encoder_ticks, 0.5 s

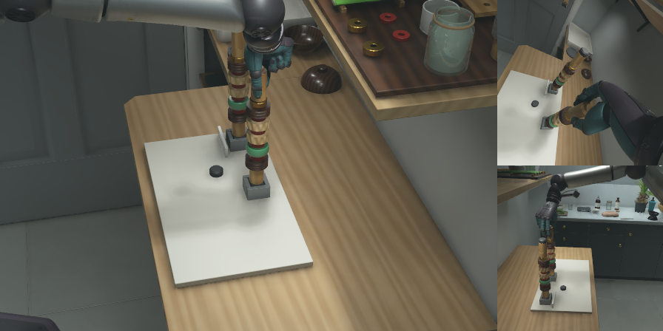R joints 18 58 47 59 -2 67 -80, 648 148 262, 0 0 -100, 1 100 0, 20, tips 15 28 124, 25 63 126, 6 63 125, -10 40 61, -21 40 56. Torso joints 766. Base. Camera 815 -1091 1061, -12 78 -62, 99 15 1
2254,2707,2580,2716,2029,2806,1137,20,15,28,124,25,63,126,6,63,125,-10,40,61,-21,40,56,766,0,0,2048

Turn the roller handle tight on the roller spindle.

2097,2459,2267,3028,2090,2326,1768,5,18,52,116,22,50,122,6,53,121,-10,41,57,-21,41,52,766,0,0,2048
